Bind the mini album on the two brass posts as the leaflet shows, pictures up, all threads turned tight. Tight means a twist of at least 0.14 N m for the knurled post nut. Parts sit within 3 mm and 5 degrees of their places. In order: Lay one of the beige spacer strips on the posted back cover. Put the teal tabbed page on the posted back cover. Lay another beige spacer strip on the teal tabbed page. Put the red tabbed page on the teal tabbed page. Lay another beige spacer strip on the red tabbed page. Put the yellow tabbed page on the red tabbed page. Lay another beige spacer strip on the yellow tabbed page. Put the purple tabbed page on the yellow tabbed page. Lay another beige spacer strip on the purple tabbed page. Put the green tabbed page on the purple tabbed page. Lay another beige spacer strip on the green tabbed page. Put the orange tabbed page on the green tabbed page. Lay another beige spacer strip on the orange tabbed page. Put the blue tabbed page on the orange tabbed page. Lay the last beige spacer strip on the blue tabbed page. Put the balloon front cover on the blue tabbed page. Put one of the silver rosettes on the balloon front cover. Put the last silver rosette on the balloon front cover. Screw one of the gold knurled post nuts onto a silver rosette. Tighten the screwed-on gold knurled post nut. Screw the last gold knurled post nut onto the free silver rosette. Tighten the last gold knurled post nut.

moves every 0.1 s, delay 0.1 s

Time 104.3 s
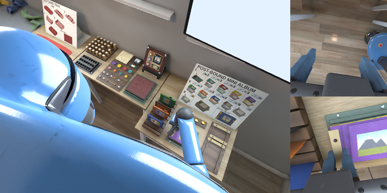C562 R547719311499600499585500447017e551651232 L384688377500600500584500446094e432638314

R500516500
R500513500
R500507500
hold
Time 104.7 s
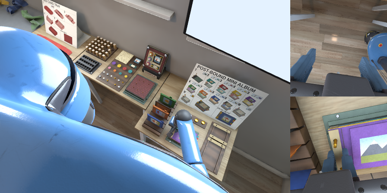C562 R547726311499600499585500447017e551651233 L384688377500600500584500446094e432638313

hold
R500500500500500500510
R500500500500500500506
hold
hold
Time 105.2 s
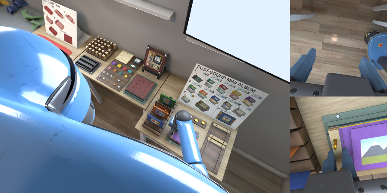C562 R547726311499600500585500447017e551651233 L384688377500600500584500446094e432638314

hold
hold
R500499500
R500493500
R501484500
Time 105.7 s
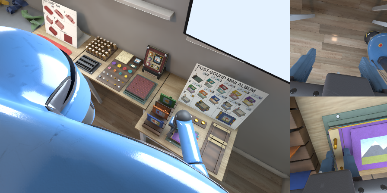C562 R547726311499600499585500447023e551651233 L384688377500600500584500446094e432638314

R501472501500498500500
R500463504501495500500
R500467509502490500500
R501474513502485501500
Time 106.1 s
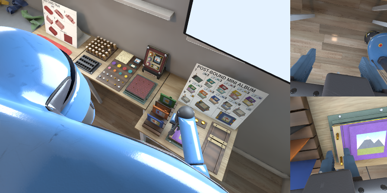C562 R547713312499600501588501452023e551651232 L384688377500600500584500446094e432638314

R501477515503482501500
R501477516503482501500
R501479515503483501500
R501480515504483501500
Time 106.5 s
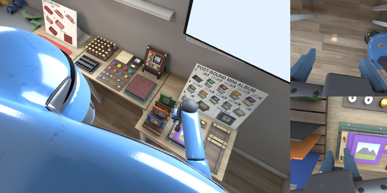C562 R548702319497600505597504477023e552650235 L384688377500600500584500446094e432638313

R500483514503482500500
R500485515503482500500
R501487515504483501500
R501490515504483501500
